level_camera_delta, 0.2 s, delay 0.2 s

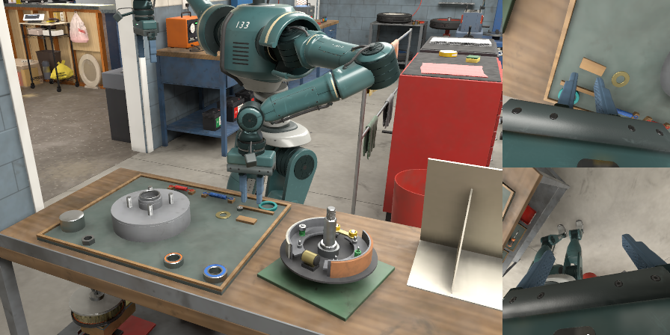R -358 256 1597, 0 100 0, -51 0 86, 110. L 0 509 1020, 0 100 -1, -97 1 25, 28. Base. Camera 1444, 0 39 92, 100 0 0

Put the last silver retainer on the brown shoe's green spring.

R500500500 L467526554501539500500
